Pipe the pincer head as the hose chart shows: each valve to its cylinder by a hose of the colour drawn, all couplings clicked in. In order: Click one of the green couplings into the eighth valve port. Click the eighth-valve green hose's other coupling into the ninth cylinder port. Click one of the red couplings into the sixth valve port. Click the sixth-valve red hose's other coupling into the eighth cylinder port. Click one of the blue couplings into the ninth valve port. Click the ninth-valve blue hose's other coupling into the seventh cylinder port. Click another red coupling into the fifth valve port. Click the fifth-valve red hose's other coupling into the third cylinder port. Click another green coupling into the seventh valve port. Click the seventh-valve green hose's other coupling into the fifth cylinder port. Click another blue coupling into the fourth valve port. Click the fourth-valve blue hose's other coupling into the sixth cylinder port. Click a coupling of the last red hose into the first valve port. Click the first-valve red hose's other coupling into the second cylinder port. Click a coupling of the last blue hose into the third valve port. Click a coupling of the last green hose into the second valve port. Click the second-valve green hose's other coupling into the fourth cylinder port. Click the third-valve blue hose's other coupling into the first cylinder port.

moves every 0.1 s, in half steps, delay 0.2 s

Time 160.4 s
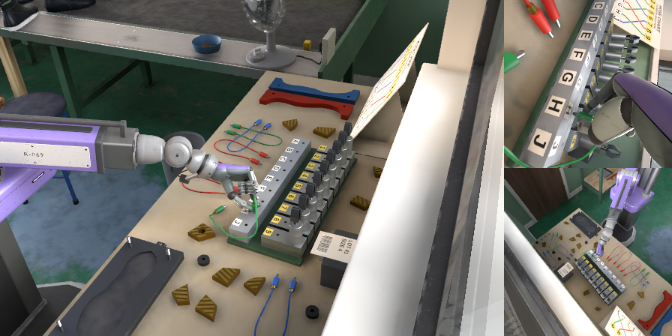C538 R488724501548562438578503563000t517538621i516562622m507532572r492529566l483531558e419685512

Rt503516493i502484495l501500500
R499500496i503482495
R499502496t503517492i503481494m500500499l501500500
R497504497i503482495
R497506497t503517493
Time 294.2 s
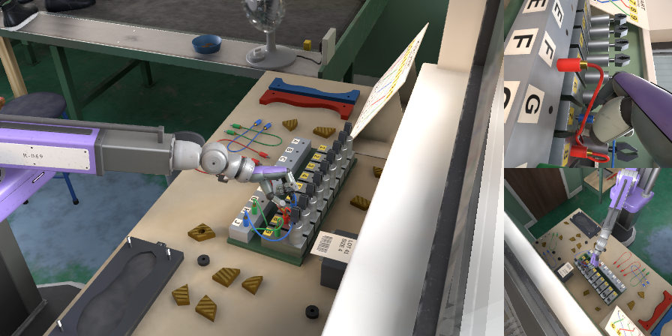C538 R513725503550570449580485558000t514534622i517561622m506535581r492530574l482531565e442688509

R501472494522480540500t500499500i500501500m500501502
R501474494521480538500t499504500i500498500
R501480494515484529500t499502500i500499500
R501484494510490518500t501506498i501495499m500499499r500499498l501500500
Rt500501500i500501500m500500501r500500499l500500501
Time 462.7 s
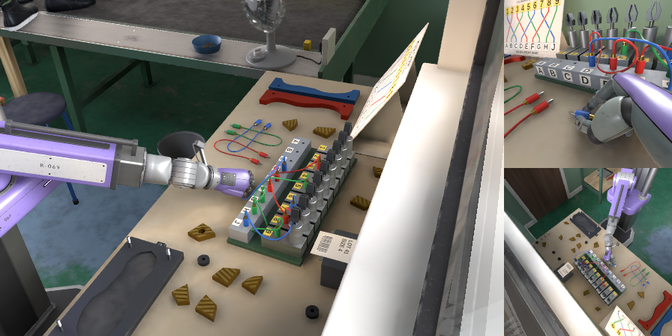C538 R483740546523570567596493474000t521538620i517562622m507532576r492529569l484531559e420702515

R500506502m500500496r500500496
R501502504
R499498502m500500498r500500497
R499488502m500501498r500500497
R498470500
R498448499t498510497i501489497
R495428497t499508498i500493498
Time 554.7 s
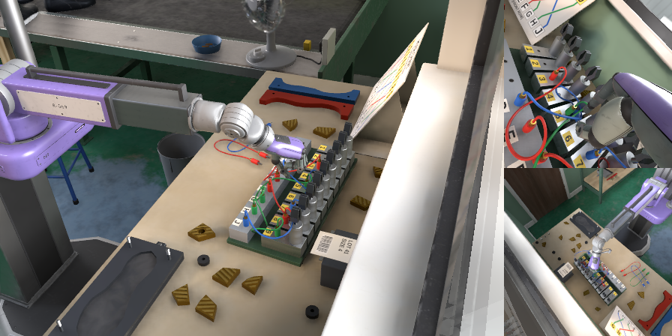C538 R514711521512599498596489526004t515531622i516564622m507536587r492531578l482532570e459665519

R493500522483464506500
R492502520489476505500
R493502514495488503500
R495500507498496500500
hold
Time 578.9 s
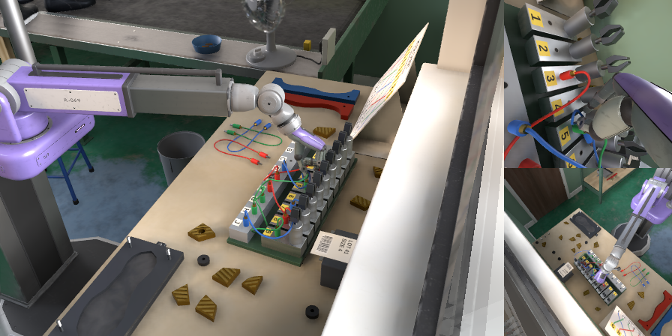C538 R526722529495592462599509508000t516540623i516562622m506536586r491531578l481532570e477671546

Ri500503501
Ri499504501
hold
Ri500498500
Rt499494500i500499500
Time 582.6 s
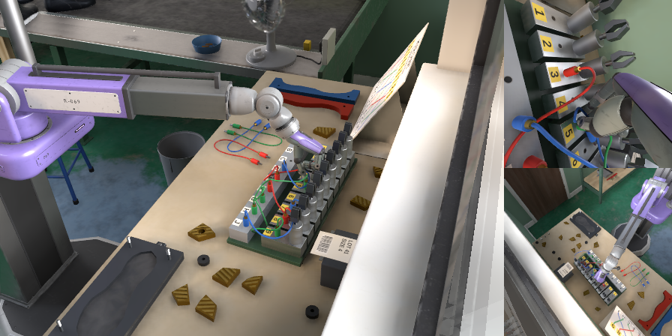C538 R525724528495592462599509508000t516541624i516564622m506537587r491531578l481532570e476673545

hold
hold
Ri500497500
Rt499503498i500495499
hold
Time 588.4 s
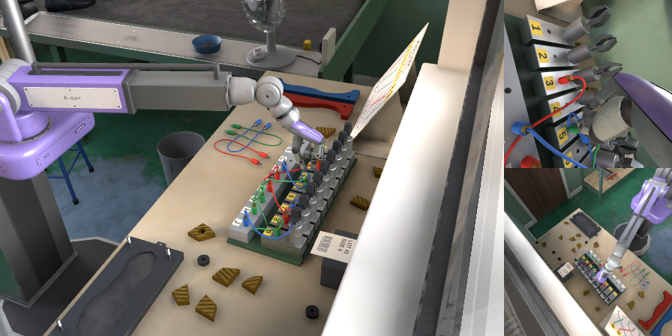C538 R526718531495592462599509508000t516541620i517556621m506536586r492531577l482532569e476668547

hold
hold
Rt499496500i499503500
Ri500502500
hold
hold
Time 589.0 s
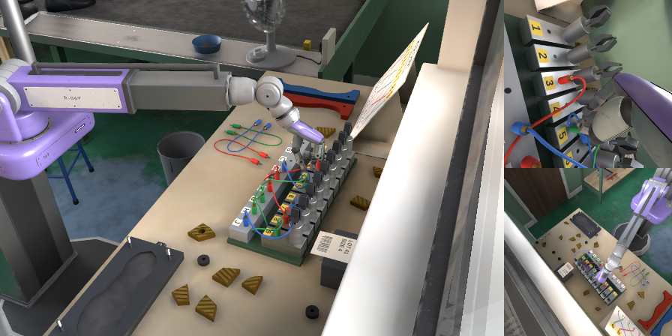C538 R526718531495592462599509508000t515535622i516560622m506536587r492531578l482532571e476668547

hold
hold
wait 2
R500500492t500501500i499507501
R501504487i499503501
R501506487i500499500
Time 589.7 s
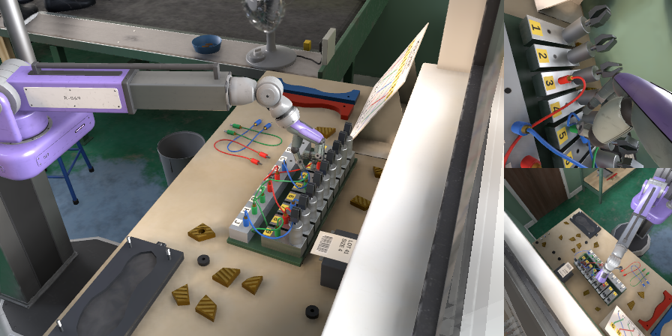C538 R526718530495592462599509508001t515534622i516564622m506536587r492531578l482532571e476668547

R498504492t501506499i500499500m500500499l501501500
R497502497t503521492i503483496m500499497r500499496l501500498
Rt500499500i500502500m499500500r499500500l500501500
Ri500502501m500500501l500500501
Rt499497501i500498499m500500501r500500501
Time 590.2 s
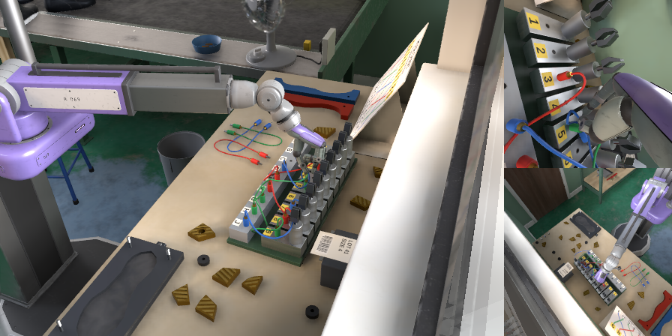C538 R526719529495592462599509508000t517544619i517557621m506536586r492531577l482532569e476669546

Rt499496501i499499500
Ri500499500
R495500497
R492506494i500501500
R492512492
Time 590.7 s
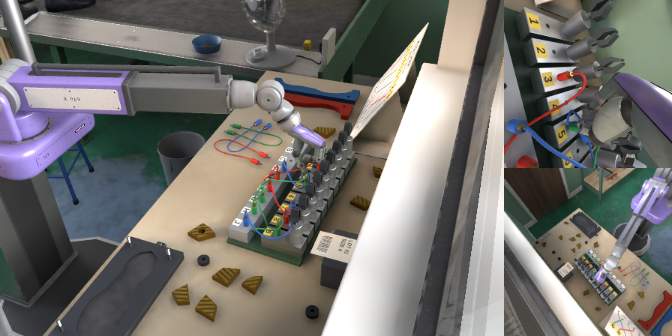C538 R526719529495592462599509508000t515536621i516560622m506536587r491531578l482532571e476669546

R494514491
R496514493
R496514493
R497510495
hold
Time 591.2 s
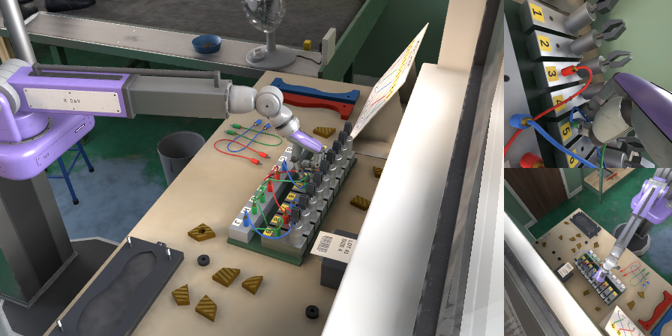C538 R525723528495592462599509508000t515535622i516560622m506536587r492531578l482532571e476673544

hold
R498496498t500501501i500498500
Rt501500500i500499500
Rt502513495i502486496m500499498r500500498l501500499
Rt504528486i506471488m500498496r500499496l502499497
Rt505537477i508462478m500498496l502499496
Rt498498502i499506501m500501502r500500501l500501501
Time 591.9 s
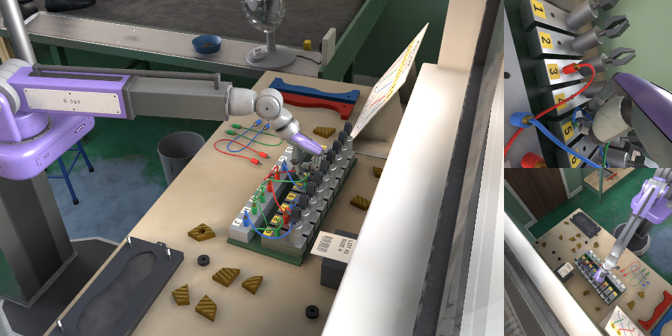C538 R525724527495592462599509508000t517541620i517551620m506535585r492531576l482531569e475673544

Rt498497503i499508502l500501502
Rt498496503i499508502
Rt499500501i500503501m500500501l500501502
Rt501511495i502489497m500499498r500500497l501500499
Rt502522489i504478491m500498496r500499496l501499496
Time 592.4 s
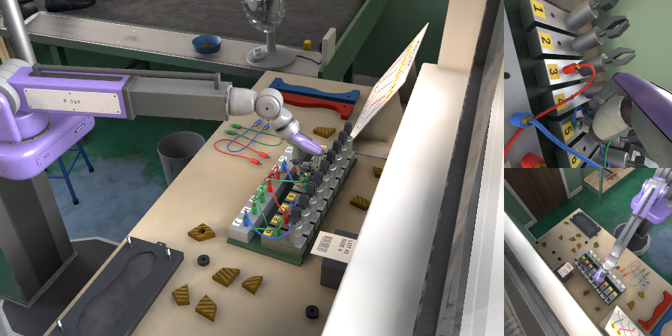C538 R525724527495592462599509508000t516538622i517559622m506536586r492531578l482532570e475673544

Rt499499500i500501500m500500501r499500500l500500501
Ri499505501r500500502
Rt497496501l500501502
Rt498498501l500501502
hold
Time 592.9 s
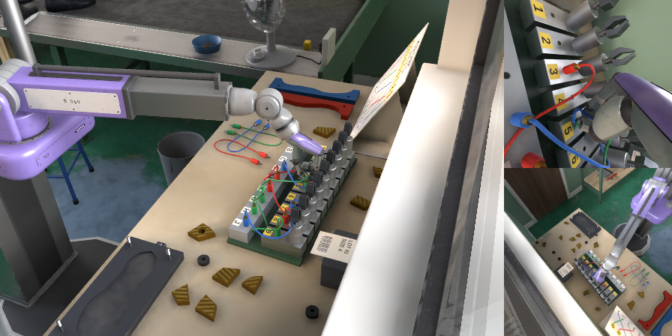C538 R525724527495592462599509508000t516538622i516557621m506536587r492531578l482532571e475673544

Ri500499500
Rt499501500i499505501
R500494500t499505499i499507501
R505488503t499506500i499503501
R508480506500500492500i500502500
R508472506499500480500t499501499i500501500
R507466505498500474500i500499500
R504460501498498472500i501496499
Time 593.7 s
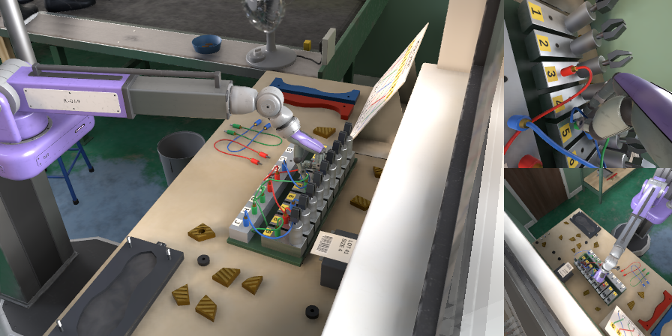C538 R527722528498592462600506508000t516540623i516562622m506537587r492531579l482532571e474672545

R503454497497500480500i501495499
R501450494t499500500
R500452492i499504501
R496456491
R494470491i499503501
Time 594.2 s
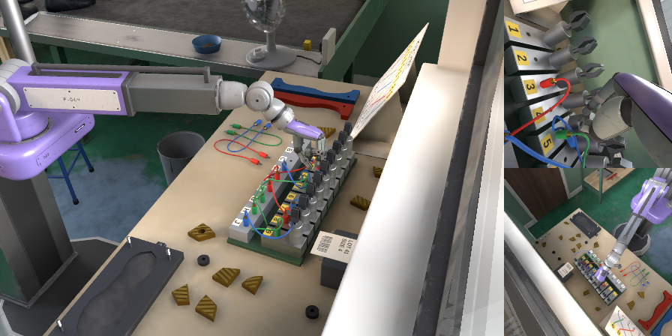C538 R528711528513591460599490508000t516539622i517558621m506536587r492531579l482532571e470666545

R495484495i500497499
Ri501496499
hold
Ri499504501
Ri499506501
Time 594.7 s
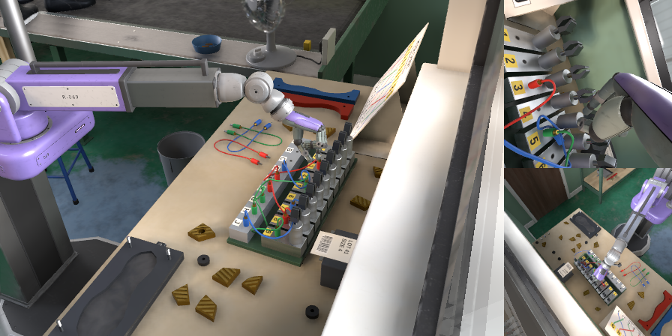C538 R528707527512591460599490508000t516539622i517559621m506536587r492531579l482532571e469663545

Ri499504501
Ri500501500
hold
R498500500t499494500i500498500
R495512503500500510500i500499500
R494526508503498522500
R491538512504500528500
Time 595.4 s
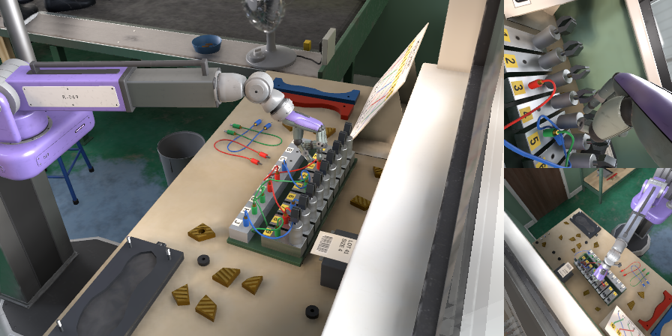C538 R528707527512591460599491508000t515536623i516563622m506536587r492531579l482532571e470663545

R491540512504500526500
R490536510502500516500
R491524506
R493512504
hold
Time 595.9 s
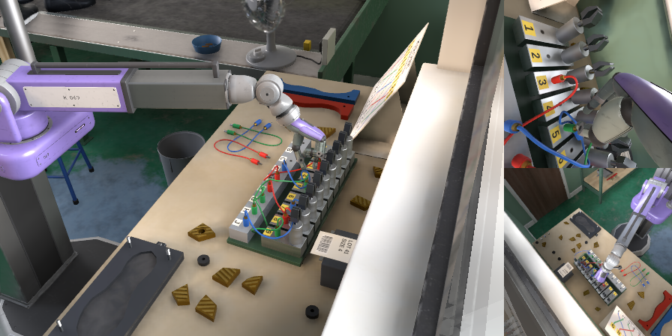C538 R526717530495592462599509509002t515533623i516562622m506536587r492531579l482532571e476667546

hold
Rt500503500i500498500
Rt501506498i501496499m500500499r500500499l501500500
Rt501511496i501491498m500499497r500499497l501499497
Rt500500499i500499500m500501500r500500499l501500500
Rt500497501m500500501l500500501
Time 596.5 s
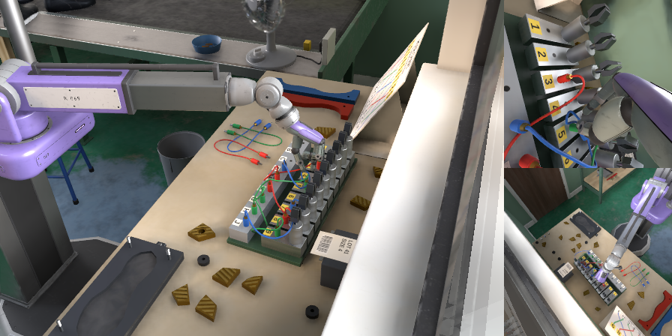C538 R525718530495592462599509509000t515540620i517556621m506536585r492531577l482532569e476667547

Ri499504501
hold
Ri500501500
R497504495
R500512490
R500518490
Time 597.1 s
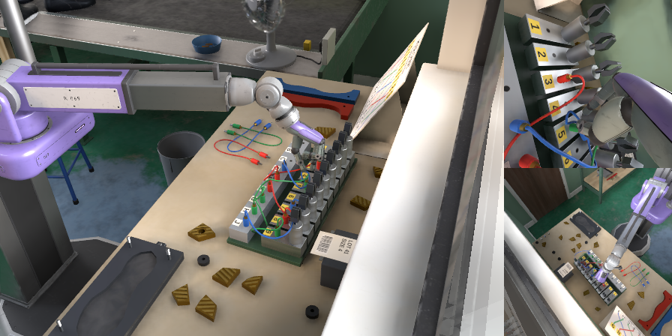C538 R525718530495592462599509509000t515536622i516560622m506536587r492531578l482532570e476668546

R498518492
R497516495
R497514495
R497512497
R497510497
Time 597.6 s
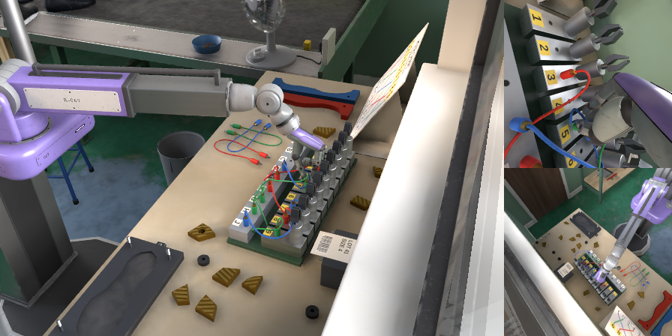C538 R526722529495592462599509509000t515535622i516560622m506536587r492531578l482532570e476672545

hold
Rm500501500
R498498498i500503501
Rt500504500i499505501
Rt500505500i500503500
Ri500498500
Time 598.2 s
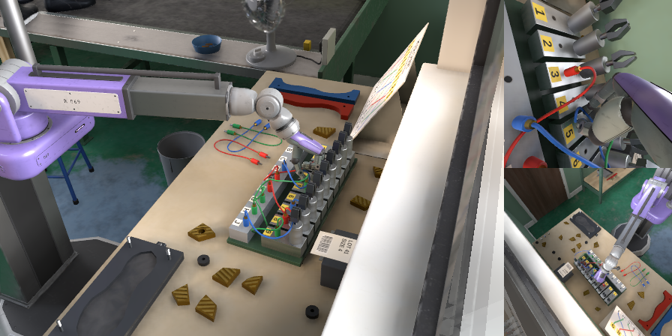C538 R525724528495592462599509509000t515535622i516562622m506536586r492531578l482532570e476673545

Rt500504500i500499500m500500501
Rt500504500i500501500
Rt500504500i500499500
Rt499505499i500496499
Rt499506499
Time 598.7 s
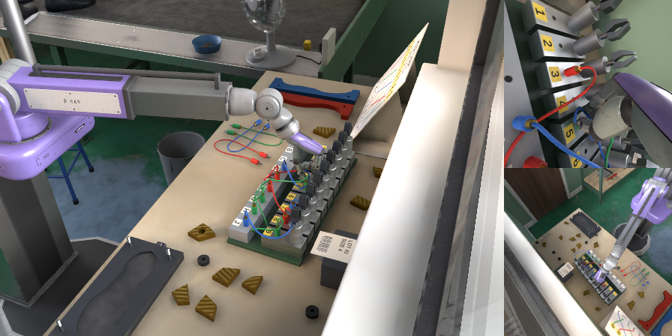C538 R525724528495592462599509509000t516540623i516563622m506536587r492531578l482532570e475673545

Rt499506499i500497499
Rt499506499i499504501
Rt499507499
hold
Ri500499500
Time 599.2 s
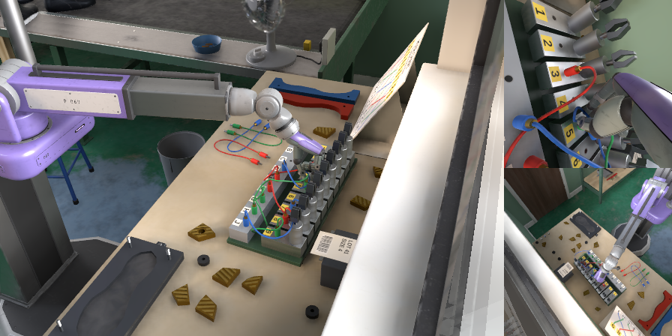C538 R525724528495592462599508509000t516541624i516563622m506537587r492531578l482532570e475673545

Ri501496499
Rt499507498i501495499
hold
Ri499504501
hold
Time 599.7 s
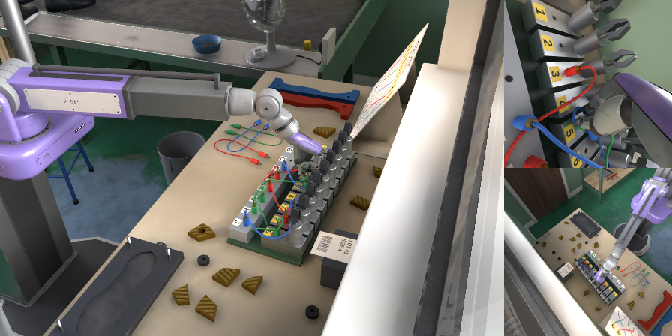C538 R525724528495593462599508509000t517542624i516560622m506537587r492531578l482532570e475673545

Ri499503501
Rt498504498i500498500
Ri500496499
Rt498494498
R504498499t498491498i500501500
R506500499
R508500500
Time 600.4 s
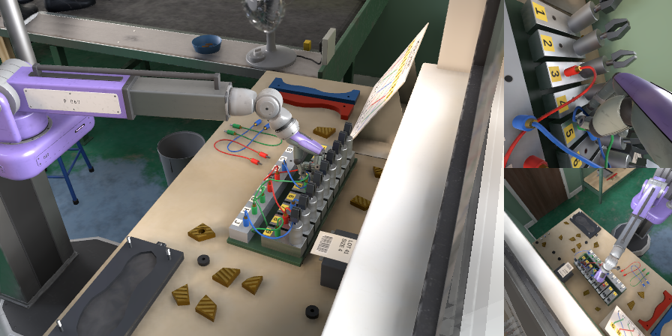C538 R525724528495593462599508509000t516540623i516559622m506536587r492531578l482532570e476673545

R506500501
R504500499m500502501
Rt500503500i499505501
Rt500505500i499503500m500502502
Ri500501500
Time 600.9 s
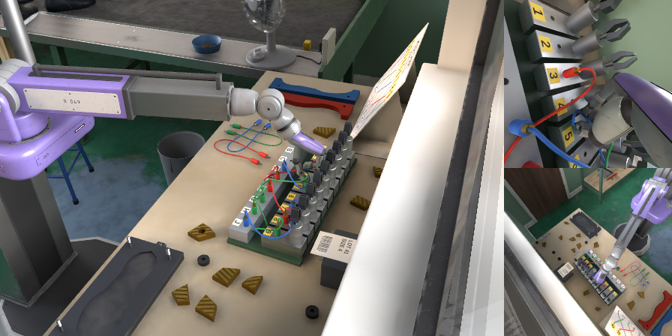C538 R527725528496592462599508509000t515533622i516562622m506534585r492531578l482532570e476674545

Rt500504500
Rt500503500i500501500
Rt500504500
hold
Rt500504500i500502501
Rt500505500
Rt500506499i500505500
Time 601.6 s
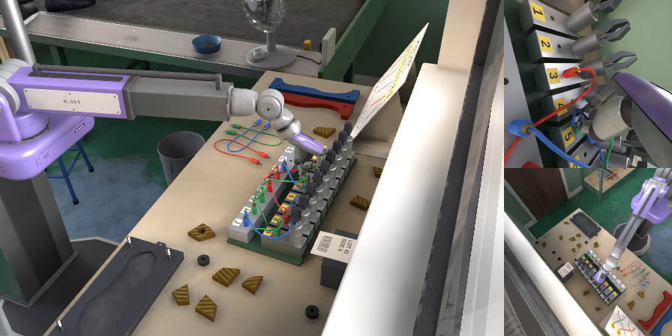C538 R527725528496592462599508509000t515538623i516565622m507535585r492531578l482532570e476674545

Rt499507499
Rt499507499
Rt499507499
Rt499508498
Rt499509498
Rt500511495i501490498m500501501l501500500
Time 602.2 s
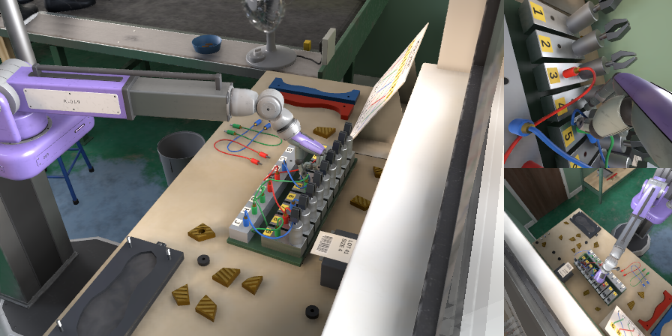C538 R527725528496593462599508509000t516540624i515570623m506535586r492531578l482532570e476674545

Rt502525487i503474494m500500498r500499497l501500497
Rt505539474i507459484m500498496r500499496l502499496
Rt506541468i509460477m500498496r500499496
Rt506542468i509460475m500498496r500499496l502499496
Rt505543468m501498496r500499496l501499496
Rt505543467m501499496r500499496l501499496
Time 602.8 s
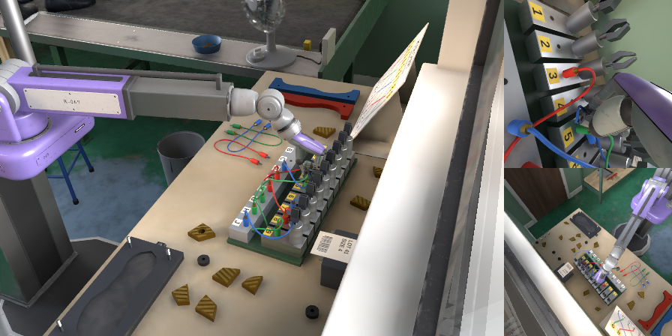C538 R527725528496593462599508509000t519548621i517556621m506534582r492530573l483531565e477674545

Rt505543467i509459474m501499496r500499496l501500496
Rm500499496r500499496l501500497
Rm500499496r500499496l501500497
Rm500499496r500499496
R500494500i510457473m501499496r500500496l500501498
R500486500m501499496
R500476500499500496500m501499496l500501499
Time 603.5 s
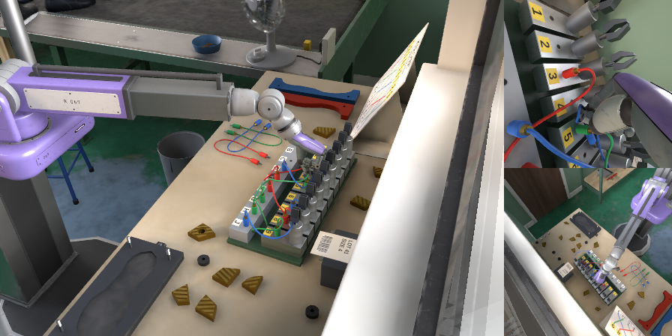C538 R527725528496593462599508509000t518550621i516558621m506533579r492528567l484530558e477674545

R498470500498500484500r499501498
R496464501497500476500r499501498
R496460501498500472500
R498456498499500478500m500499496r500500498
R499452494
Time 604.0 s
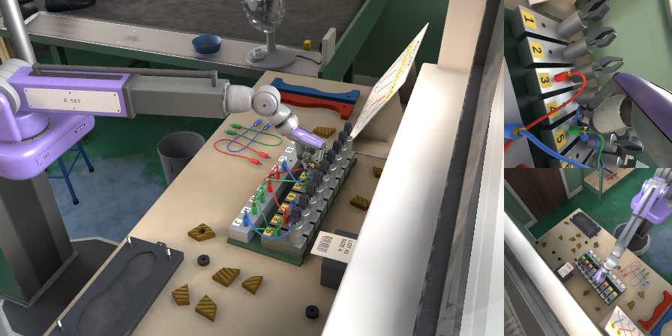C538 R528717529509592461599494509000t518550621i516558622m506533579r492529565l483531557e471671546

R498452492
R494454491m501499496
R494466491m501499496
Rm501499496
R498494498
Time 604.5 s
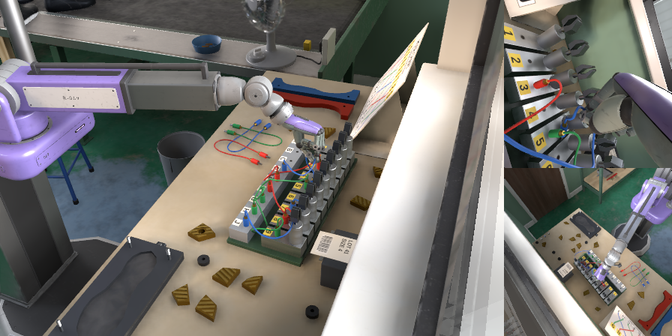C538 R527707527513591461599490509000t518550621i516558622m506533578r492529564l483531557e468664545

Rm501499496
hold
R498494498
R500482502
R501468504
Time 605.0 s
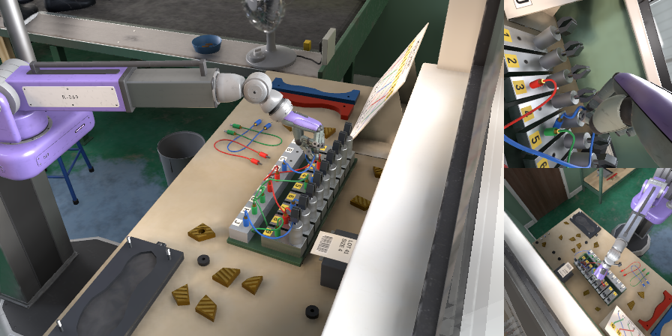C538 R527706527513591461599490509000t518550621i516558622m506533578r492529564l483531557e468663544

R501450506
R500438508
R496428509
R492428508
R487434505
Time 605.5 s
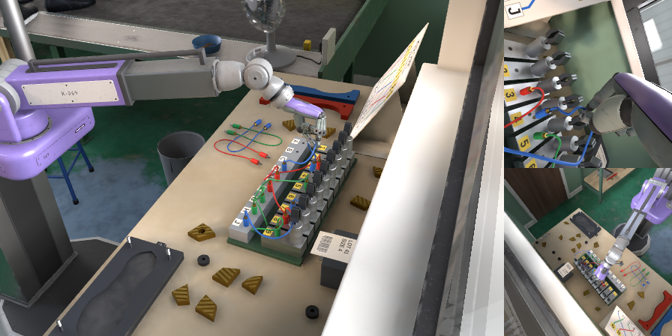C538 R528694529513591461599490509000t518550621i516559622m506533578r492529564l483531557e469653546

R485446506
R487464505
R488476503
hold
R496494499
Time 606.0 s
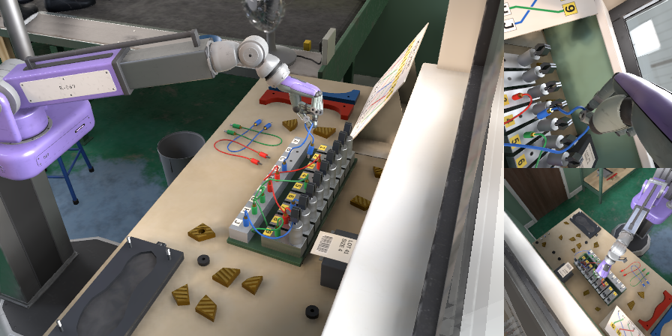C538 R526683531513591461599490509000t518550621i516559622m506533578r492529564l483531557e467643547

hold
hold
hold
hold
hold
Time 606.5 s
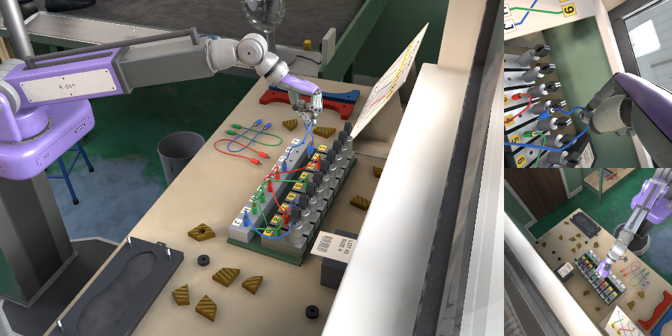C538 R525683531513591461599490509000t518550621i516559622m506533578r492529564l483531557e467643547

hold
hold
hold
hold
hold
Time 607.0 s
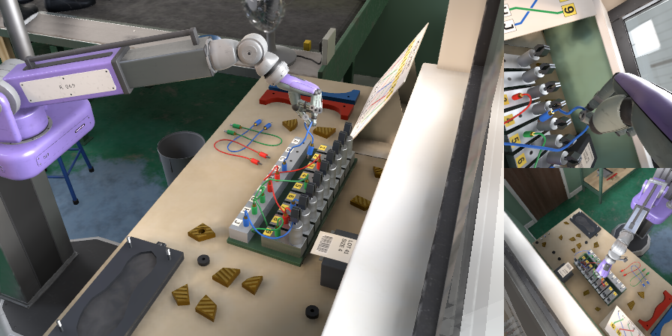C538 R525683531513591461599490509000t518550621i516559622m506533578r492529564l483531557e467643547

hold
hold
hold
hold
hold
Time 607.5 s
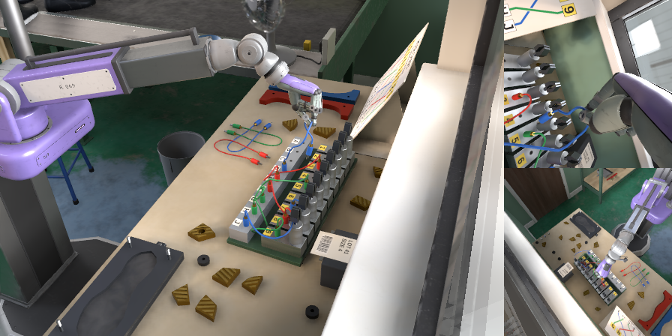C538 R525683531513591461599490509000t518550621i516559622m506533578r492529564l483531557e467643547

hold
hold
hold
hold
hold
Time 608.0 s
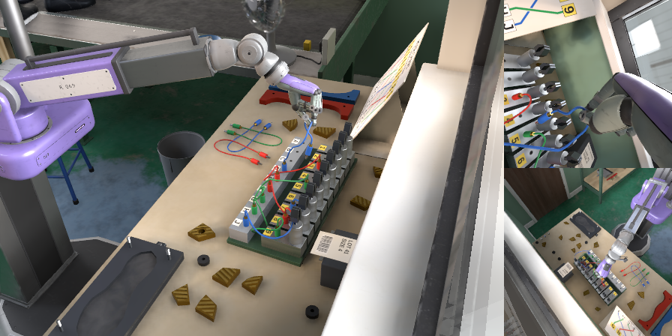C538 R525683531513591461599490509000t518550621i516559622m506533578r492529564l483531557e467643547

hold
hold
hold
hold
hold
